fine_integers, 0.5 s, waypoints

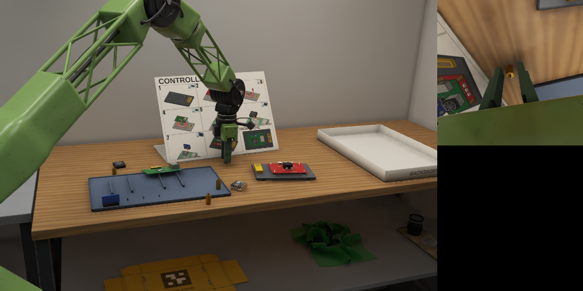R 992 -1 829, 0 0 -100, -67 -74 0, 27. Base. Camera -244 -797 1402, 78 52 -33, 56 -83 2
99225,-111,82854,29266,-11349,51,2712,0,0,0

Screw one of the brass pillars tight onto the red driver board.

99240,-87,82410,29260,-11344,65,2713,-34,19,3
